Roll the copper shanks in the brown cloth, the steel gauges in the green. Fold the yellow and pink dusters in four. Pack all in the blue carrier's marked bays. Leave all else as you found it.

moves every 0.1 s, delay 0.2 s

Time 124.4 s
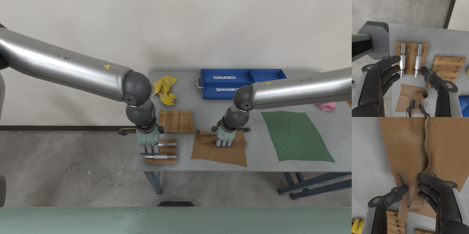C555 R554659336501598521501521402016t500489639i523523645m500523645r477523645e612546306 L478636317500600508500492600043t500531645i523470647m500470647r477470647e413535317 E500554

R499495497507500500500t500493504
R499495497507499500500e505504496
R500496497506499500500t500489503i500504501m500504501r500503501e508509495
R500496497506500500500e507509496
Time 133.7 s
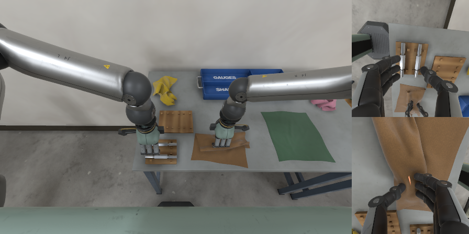C555 R551657331500600501500501400019t500481645i523516646m500517646r477518647e610549308 L478636317500600508500492600043t500531645i523470647m500470647r477470647e413535317 E500554

R500501493i500503501
R500501493i500501500m500503501
R500501493t500499500r500502501
R500500493i500499500m500501500
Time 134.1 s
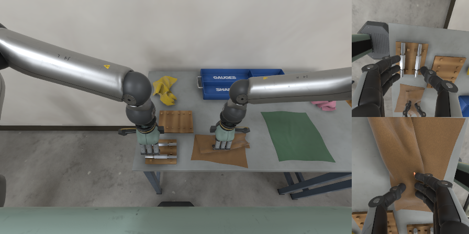C555 R551657328500600500500500400018t500481645i523519647m500517646r477517646e611549307 L478636317500600508500492600043t500531645i523470647m500470647r477470647e413535317 E500554

R500500494r500504502
Rr500502501
hold
Rr500499499
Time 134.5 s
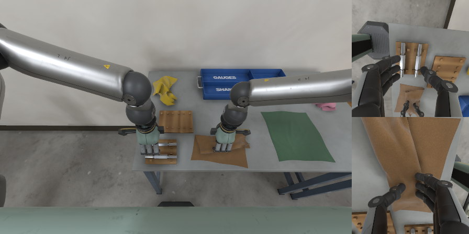C555 R551658326500600500500500400021t500480645i523518647m500519647r477518647e612550307 L478636317500600508500492600043t500531645i523470647m500470647r477470647e413535317 E500554

R500499499t500499500i500499500r500498499
R500496499t500501500
R500493498498500500500t500505498i500497499m500497499r500497499
R500491497497500500500t500506498i500497499r500497499
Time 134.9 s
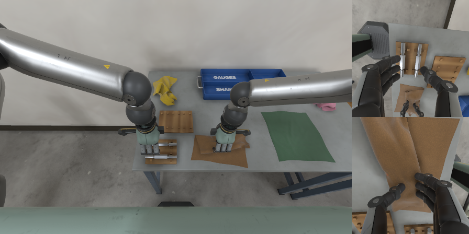C555 R551658325500600500500500400021t500480645i523518647m500518647r477518647e612550306 L478636317500600508500492600043t500531645i523470647m500470647r477470647e413535317 E500554

R500493496497500500500t500506498i500497499m500497499r500497499
R500496492497500500500t500505498i500497499m500497499r500497499
R500498488498500500500t500499502i500498501m500499501r500499501
R500499488498500500500t500500502i500497501m500498501r500498501
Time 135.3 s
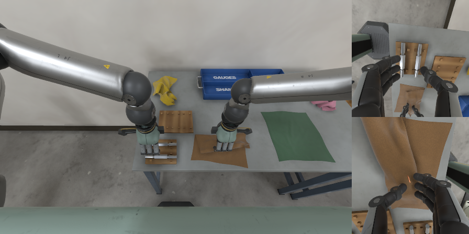C555 R551655324500600496500496400014t500484643i523515646m500516646r477515646e612548306 L478636317500600508500492600043t500531645i523470647m500470647r477470647e413535317 E500554

R500499490t500500502m500497501r500498501
R500502493499500500500t500501500i500499500m500499500r500499500
R500507497t500507498i500496499m500496499r500496499
R500507499t500501500i500499500m500499500r500499500
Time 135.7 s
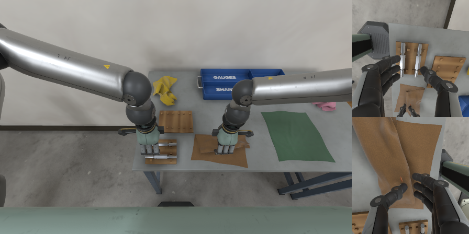C555 R552654320500600494500494400011t500485644i523512647m500514646r477513646e613548306 L478636317500600508500492600043t500531645i523470647m500470647r477470647e412535317 E500554

R499503499t500502500i500498500m500499500r500499500
Rt500506498i500496499m500496499r500497499
Rt500500501i500499500m500499500r500500501
R500499499t500498501i500502500
